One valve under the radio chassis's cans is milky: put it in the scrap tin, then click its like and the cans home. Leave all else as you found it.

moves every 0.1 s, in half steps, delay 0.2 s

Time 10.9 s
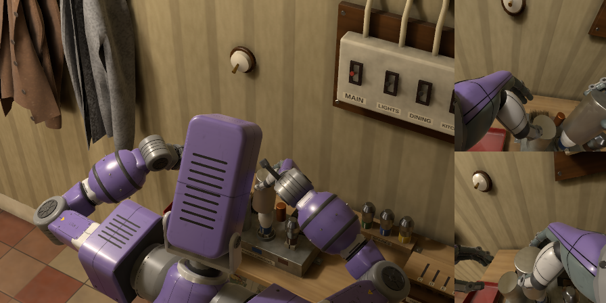C539 R511815612443571542559500581049t516514624i522577625m504579625r487574621e571815522 L484825628565574484477500403054t515487624i521419626m504418625r488418622e383820584

R546488437t501537490i499479496r501496499 L529504486504512505500
R561496427i499479495 L541506479506518508500
R568500424t501536490 L555510472505524511500
R569502426 L565510470506528513500
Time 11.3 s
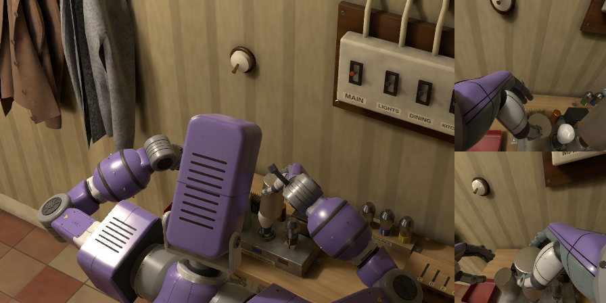C539 R520813600443571542560500580049t516514625i521578625m504579625r488574621e579815511 L490826625560577481468501405054t515487624i521419626m504418625r488418622e388821587

R568510429 L571512467506532513500
R568524433 L570514465507532515500
R556550454 L561528469506526513500
R544574475t500535491i499480496m501488497 L552542474505522511500
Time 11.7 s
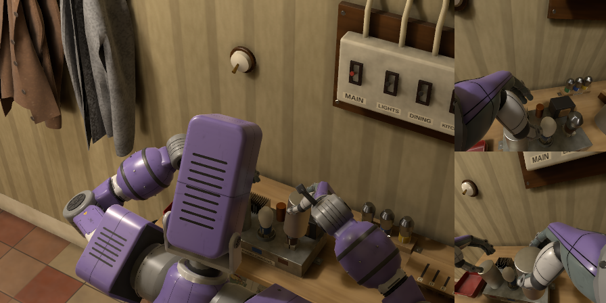C539 R534815584443571542559500580049t516514624i521577625m504579625r488574621e587816489 L504829617547584472447501415054t515487624i521419626m504418625r488418622e403826595

R529578491 L531554486503514505500
R520570500 L513558494501506502500t500497500i500503500m500503500r500503500
R510548502 L503558496t501495500i500502500m500501500r500504500
R505530502 L500554500t501486499i500507499m500504499r500506500
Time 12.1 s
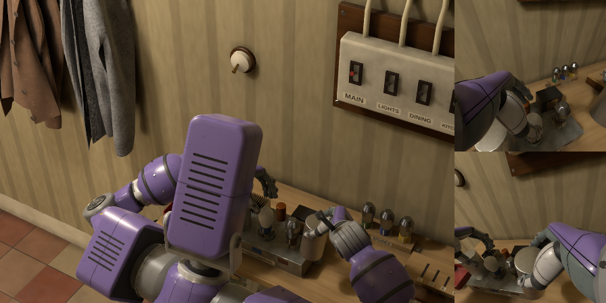C539 R541831581443571542559500581050t516514624i521577625m504579625r488574621e586822476 L511840614539587469438500421053t515487624i521419626m504419625r488418622e410831595

R503514501 L500542500t500496500i500504500m500504500r500504500
L500528500t500494500i500509500m500510500r500508500
L500514500t499503500i500511500m500511500r500512500
Lt500501500i500508500r500508500
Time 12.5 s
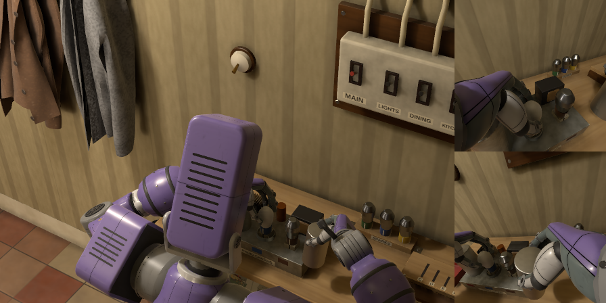C539 R542835581443571542559500581050t516514624i521577625m504579625r488574621e586824475 L511849613539587469438500421037t515480624i521428625m504427625r488426622e408835593

Lt501488498i500504499m500499499r500502500
R500500500 Lt502473493i499508497m500500498
Lt503465489i499513495m500503498
L499496503t503470490i499516495m500506498
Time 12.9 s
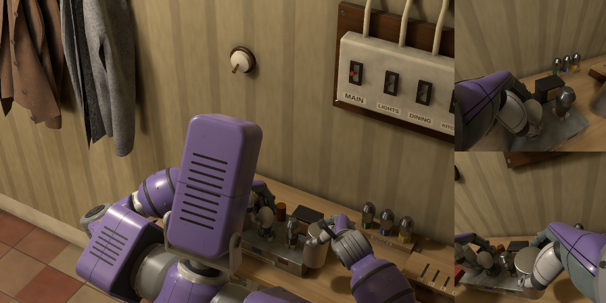C539 R542835581443571542559500581050t516514624i521577625m504579625r488574621e586824475 L511850613539587469438500421033t515478624i521429625m504429624r488431622e408835592

L499492503t503470490i499521494m500510497r500503500
L501490502
L501486502502500499500
L501482502i500521494
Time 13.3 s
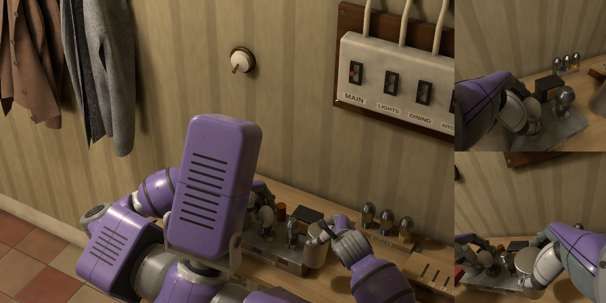C539 R542835581443571542559500581050t516514624i521577625m504579625r488574621e586824475 L511849613539587469438499421032t514475624i520428625m503429624r488433622e408835593

L501478502
L501478502
L498488501
hold
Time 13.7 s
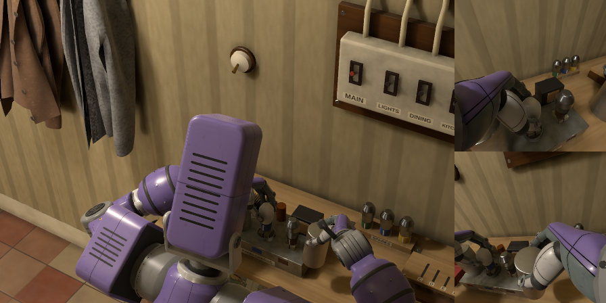C539 R542835581443571542559500581050t516514624i521577625m504579625r488574621e586824475 L511845614539587470438501421031t516475624i521429625m503429624r488434622e409834594

L499500498
hold
L500500500
L500498500
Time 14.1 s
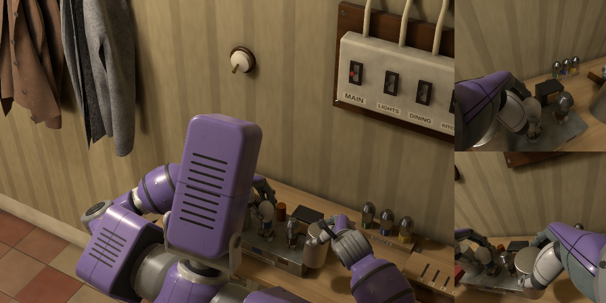C539 R542835581443571542559500581050t516514624i521577625m504579625r488574621e586824475 L511845613539587470438500421031t516475624i521429625m503429624r488434622e409833594

L500488500
L500476500
L500452500
L500430500
L498410501
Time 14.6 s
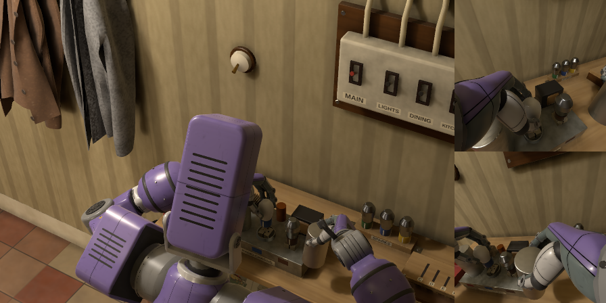C539 R542835581443571542559500581050t516514624i521577625m504579625r488574621e586824475 L511842613539587470438500421031t516475624i521429625m503429624r488434622e410832595

L495404503502500504500
L475418514509500514500
L456444523515498522500
L444470531519496526500
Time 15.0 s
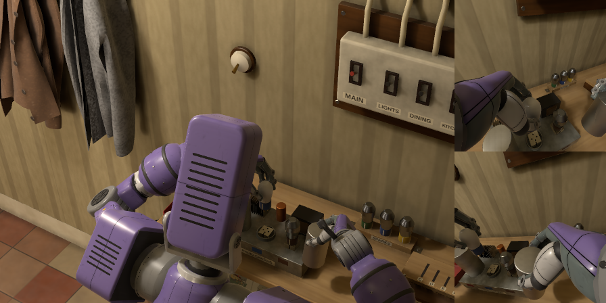C539 R542835581443571542559500581050t516514624i521577625m504579625r488574621e586824475 L510823614537588471438500421031t516475624i521429625m503429624r488434622e415823601

L440490532521496530500
L440500532521496532500
L440502532521496532500
L441502530521496530500
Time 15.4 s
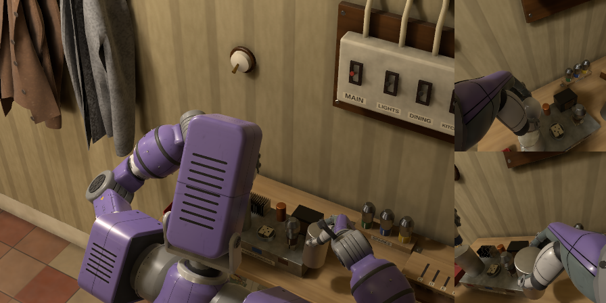C539 R542835581443571542559500581050t516514624i521577625m504579625r488574621e586824475 L497818621519597485441499420031t516475624i521429625m503429624r488434622e412814603

L439502531521496530500
L440504532521496530500
Rt500535490r500497500 L442510531521496532500
L444522531521496532500
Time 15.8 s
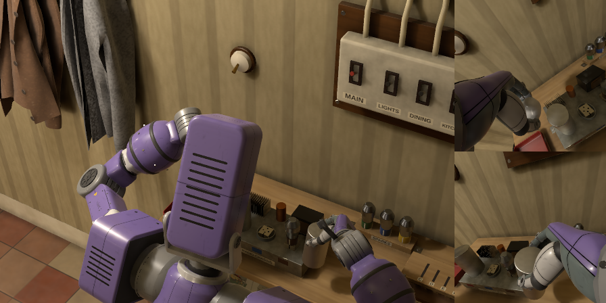C539 R542835581443571542559500581050t516514624i521577625m504579625r488574621e586824475 L483818629497600501443499418031t516475624i521429625m503429624r488434622e407810602

L447536529521496530500
L452560525520498528500
L459580521519498526500
L470594516515498524500e475514483
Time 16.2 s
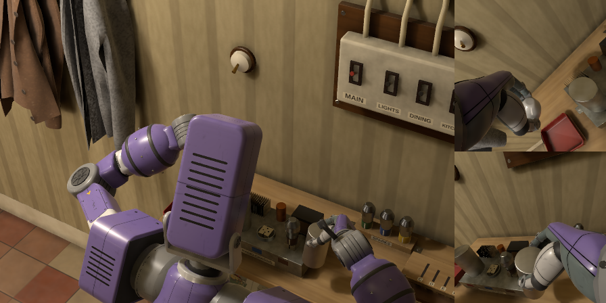C539 R542835581443571542559500581050t514514624i521577625m504579625r487575622e586824475 L470824636474595516446500416031t516475624i521429625m503429624r488434622e400810599

L481598511512498516500
L487594506510498513500t501470490m501509498
L491580504508498512500
L495558503506498508500
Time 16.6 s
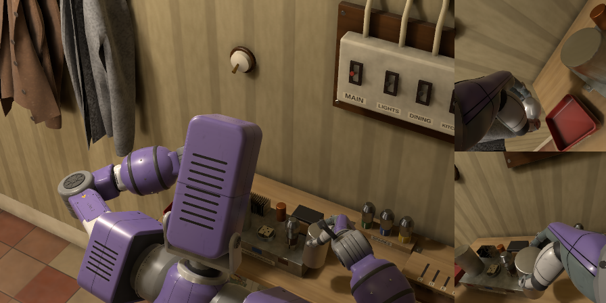C539 R542835581443571542559500581050t514514624i521577625m504579625r487575622e586824475 L463844640459588526447500415031t516475624i521429625m503429624r488434622e396814596

L496532502504500503500
L498514501501500502500
L498504501
Rt502535491r501495499
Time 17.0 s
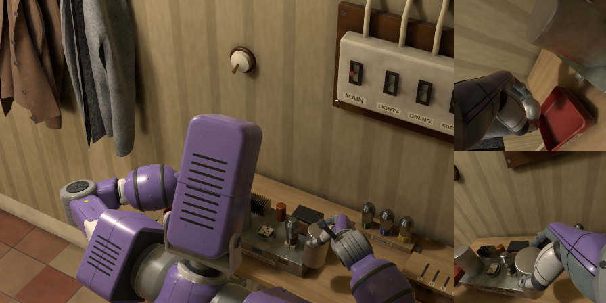C539 R542835581443571542559500581050t514514624i521577625m504579625r487575622e586824475 L462855641455584529448501415031t514475624i521428625m504429625r488434622e396817595

L500500500t504470490i499521494
hold
L502506499502504499500
L501512497502506499500
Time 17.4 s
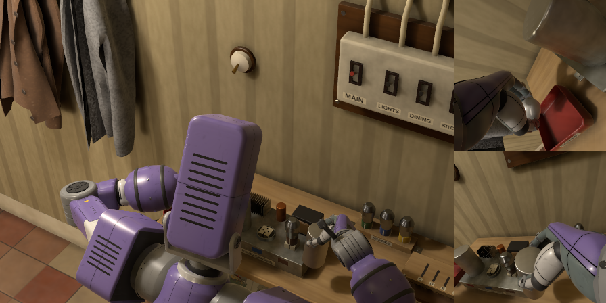C539 R542835581443571542559500581050t514514624i521577625m504579625r487575622e586824475 L462855641454584528448501415031t515475624i521428625m504429625r488434622e396817595

L500528496503510501500
L499540494504512500500
L500546496504510500500
Rt503535491 L501542497
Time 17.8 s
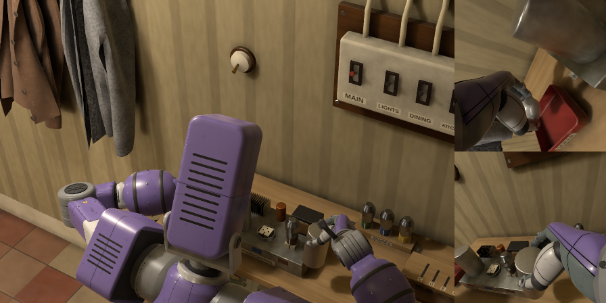C539 R542835581443571542559500581050t514514624i521577625m504579625r487575622e586824475 L462861640456584533442503418031t515475624i521428625m504429625r488434622e394818593

L500532500
L500522500t503477493i499516496m501507498
L500512500t501492498i499506499m500503499
Lt500501500i500499500m500499500r500499500
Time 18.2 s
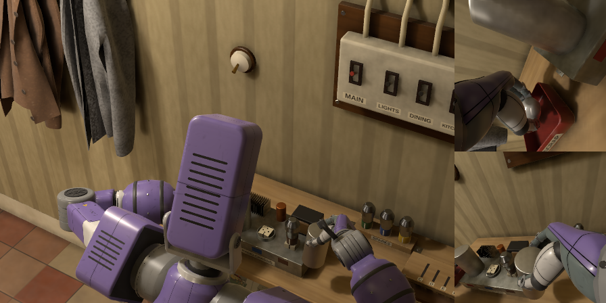C539 R542835581443571542559500581050t515514624i521577625m504579625r487575621e586824475 L462868640457583535441503419032t515475624i521428625m504429625r488434622e394820592

Lt499501500i500499500r500498500
Lt499501500i500498500m500498500r500497500
Lt500501500i500498500m500497500r500497500
Lt500507500i500495500m500494500r500493500
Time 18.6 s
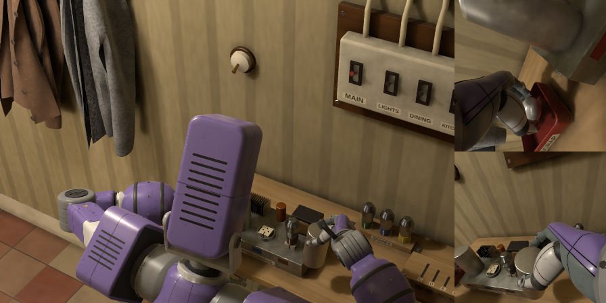C539 R542835581443571542559500581050t515514624i521577625m504579625r487575621e586824475 L462869640457583535441503420036t515478624i521426626m504427625r488432622e394820592

Lt500508500i500494500m500494500r500490500
Lt500506500i500496500m500497500
Li499500500
Li500501500
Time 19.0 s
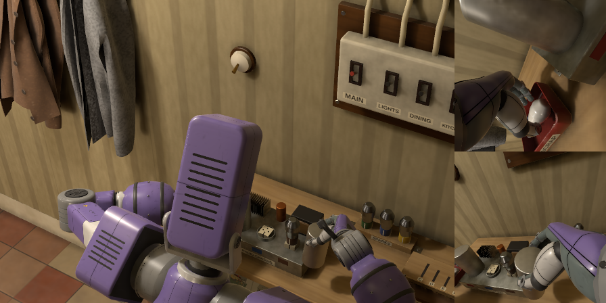C539 R542835581443571542559500581050t515514624i521577625m504579625r487575621e586824475 L462869640457583535441503420049t515485624i521420626m504421625r487423622e394820592

hold
hold
L500488500
L500474500
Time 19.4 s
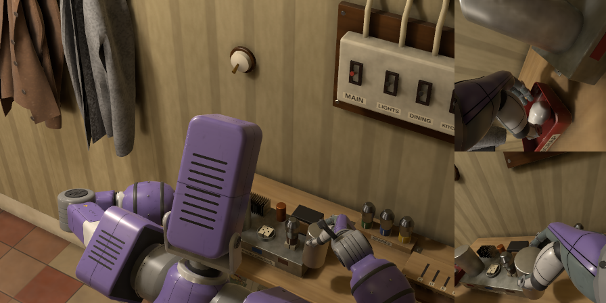C539 R542835581443571542559500581050t515514624i521577625m504579625r487575621e586824475 L462869640457583535441503420049t515485624i521421626m504421625r487421622e394820592

L502450499499500498500
L504428500498500496500t500502500i500497500m500497500r500497500e500470509
L515414500492498488500
L526402499486496480500
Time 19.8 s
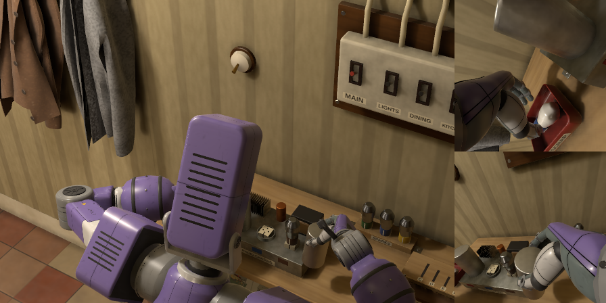C539 R542835581443571542559500581050t515514624i521577625m504579625r487575621e586824475 L463859640458584535441504420049t515485624i521421626m504421625r487421622e393817593

L536404497482496475500
L545410497482496471500
L562422495481494469500
L578438492479494470500
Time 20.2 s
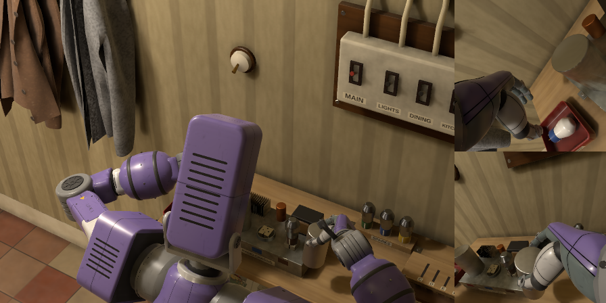C539 R542835581443571542559500581050t515514624i521577625m504579625r487575621e586824475 L471838639474594523444505417053t515487624i521418626m504419625r487418622e397812597

L592456490483496473500e577508533
L598474488485496476500e582508528
L600488487488496479500
L604496487488498479500
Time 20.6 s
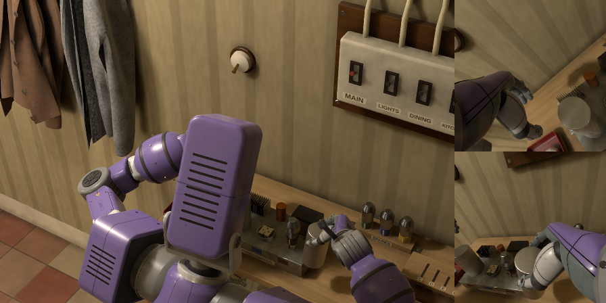C539 R542835581443571542559500581050t515514624i521577625m504579625r487575621e586824475 L490829636493599509448504415053t515487624i521418626m504419625r487418622e413814603

L604500487489498481500
L602500488490496483500
L603502485489496481500
L604500487491498480500
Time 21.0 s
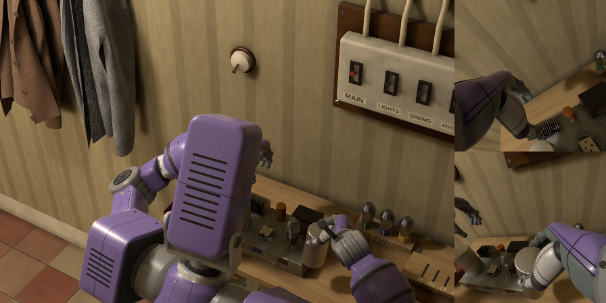C539 R542835581443571542559500581050t515514624i521577625m504579625r487575621e586824475 L513828632506600500450503413053t515487624i521418626m504419625r487418622e432817606

L602500488491498480500
L602500488489496481500e570500489
L603502485489496481500
L604500487489498481500
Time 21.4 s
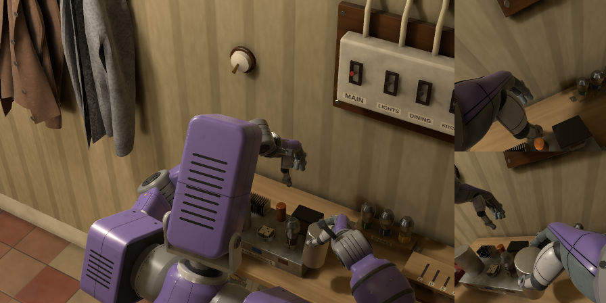C539 R542835581443571542559500581050t515514624i521577625m504579625r487575621e586824475 L536828629520598491453502412053t515487624i521418626m504419625r487418622e449819604

L604504487489498481500
L604504487491496480500
L602514488492496482500
L598526488493498485500
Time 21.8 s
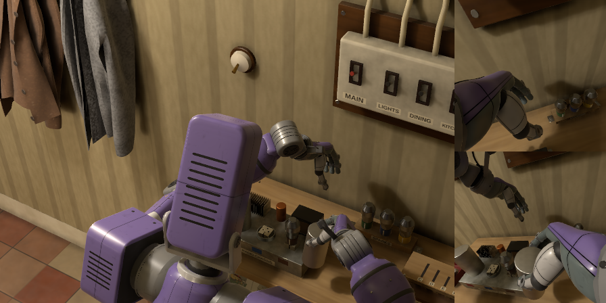C539 R542835581443571542559500581050t515514624i521577625m504579625r487575621e586824475 L562829625534592482455500411053t515487624i521418626m504419625r487418622e466818599

L596542488495498489500
L588552490498498492500
L575556490
L562554491e547484469
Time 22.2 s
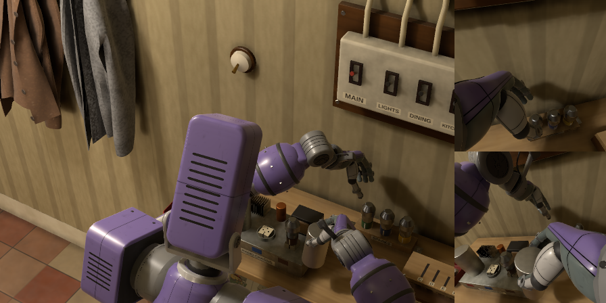C539 R542835581443571542559500581050t515514624i521577625m504579625r487575621e586824475 L581836622540589479455499410053t515487624i521418626m504418625r487418622e481817590

L542540496e531480481
L524524500
L510510502
hold
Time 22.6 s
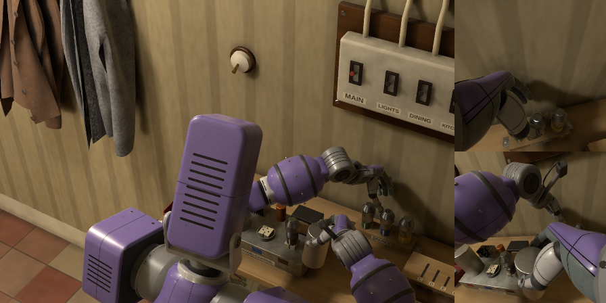C539 R542835581443571542559500581050t515514624i521577625m504579625r487575621e586824475 L591845621541589479456500410053t515487624i521418626m504418625r487418622e489814585

hold
hold
L503508501
L506516499e505494497
L509530496e507496497
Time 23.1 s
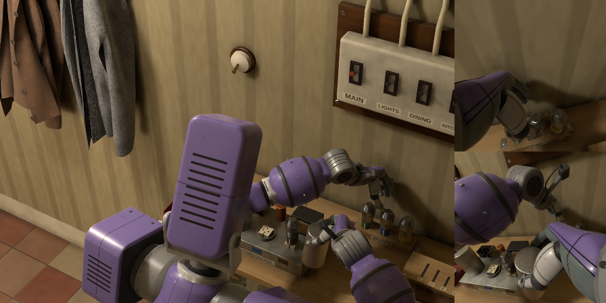C539 R542835581443571542559500581050t515514624i521577625m504579625r487575621e586824475 L591845621541589480456500410053t515487624i521418626m504418625r487418622e489814584

L508540498501502502500t500497500i500503500m500503500r500503500e509498491
L506546499t500495500i500502500m500501500e509502491
L503540501t501487499i499507499m500503499r500505500e504504494
L500532500t500496500i500504500m500504500r500504500e501504497
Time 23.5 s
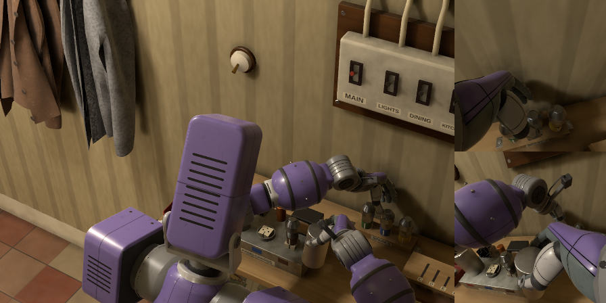C539 R542835581443571542559500581050t515514624i521577625m504579625r487575621e586824475 L593853620540589480455500411051t515486624i521420626m504420625r487420622e491813583

L500522500t500494500i500508500m500509500r500508500e501502497
L500510500t500493501i500511501m500511501r500512500e502500499
Li500511500m500511500r500507500
L500500500t500492498i500504498m500500499r500502500
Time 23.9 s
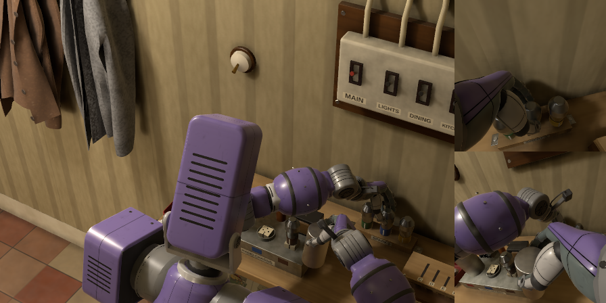C539 R542835581443571542559500581050t515514624i521577625m504579625r487575621e586824475 L593859620540589480455500411037t515478624i521427626m504426625r487427622e491814582

Lt502479494i499508497m500501498
Lt503468488i499513495m500503497
Lt503472491i499516496m500507498
L500496500t503472490i499521494m501511497r500503500
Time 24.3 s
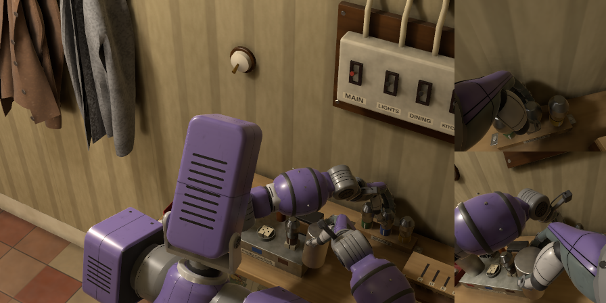C539 R542835581443571542559500581050t515514624i521577625m504579625r487575621e586824475 L593859620540589480455500411033t515476624i521428625m504427625r487431622e491814582

L500488500t502474491m501512497
L500480500
L500474500e496482511
L497464499e492482515
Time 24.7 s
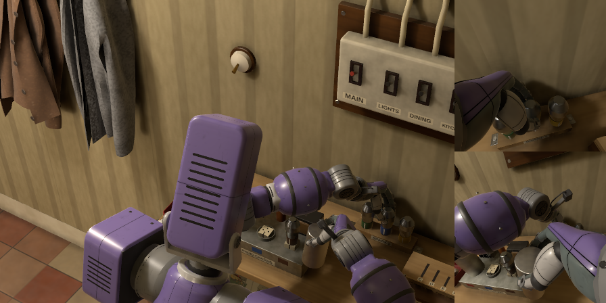C539 R542835581443571542559500581050t515514624i521577625m504579625r487575621e586824475 L593857620540589480455500411032t515474624i521428625m504427625r487434622e491813583

L492448497
L476440491
L453434480
L432436472
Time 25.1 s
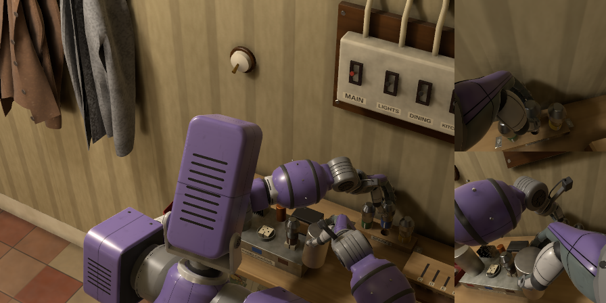C539 R542835581443571542559500581050t515514624i521577625m504579625r487575621e586824475 L592848620540589480455500411032t515475624i521428625m504428625r487434622e487810588

L423434467
L419438467
L417444473e427486538
L409454480498500501500e421488534
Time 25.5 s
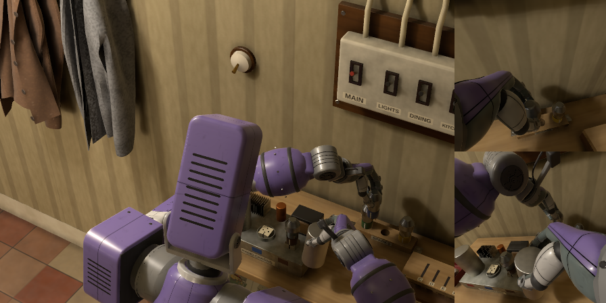C539 R542835581443571542559500581050t515514624i521577625m504579625r487575621e586824475 L577834614541589480455501411032t515475624i521428625m504428625r487434622e471810599

L406466487e419494529
L398478494e411500526
L395488502e404502521
L397494506
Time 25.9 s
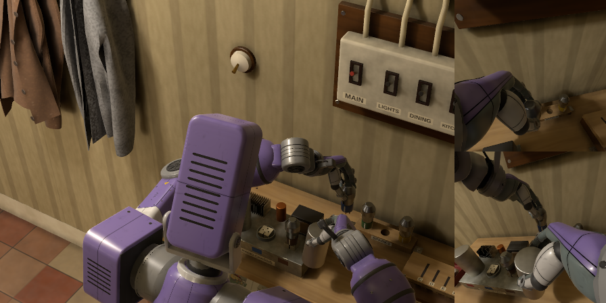C539 R542835581443571542559500581050t515514624i521577625m504579625r487575621e586824475 L558825610541589481456501410032t515475624i521428625m504428625r487434622e453808606

L395494507
L395496507
L396496509
L398502508
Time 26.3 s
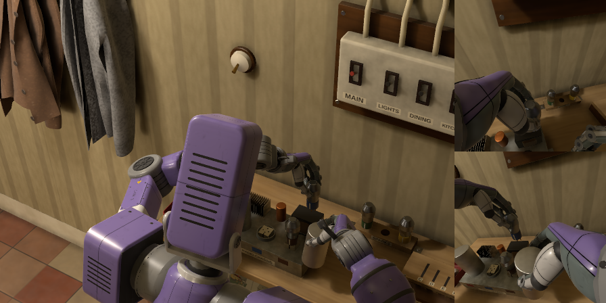C539 R542835581443571542559500581050t515514624i521577625m504579625r487575621e586824475 L535823611541589481456501410032t515475624i521428625m504428625r487434622e432809608

L406514506499500503500e400490480
L428532507
L458552504
L483562501
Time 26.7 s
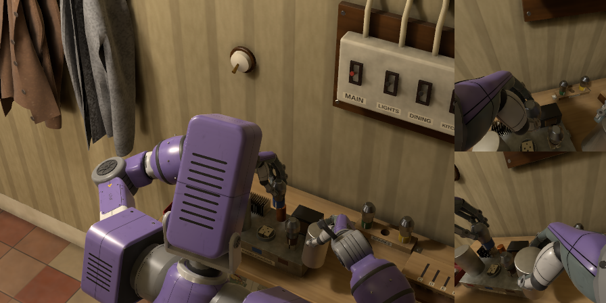C539 R542835581443571542559500581050t515514624i521577625m504579625r487575621e586824475 L513827613540589480456500410032t515475624i521428625m504428625r487434622e410808604

L496566500
L498554501
L500538500
L500522500
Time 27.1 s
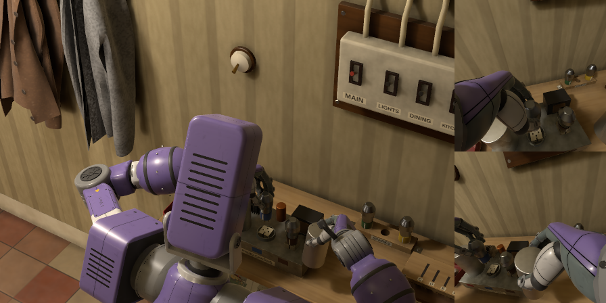C539 R542835581443571542559500581050t515514624i521577625m504579625r487575621e586824475 L511838613540590480456500410032t515475624i521428625m504428625r487434622e406812601

L500510500
hold
hold
L499502498502502499500
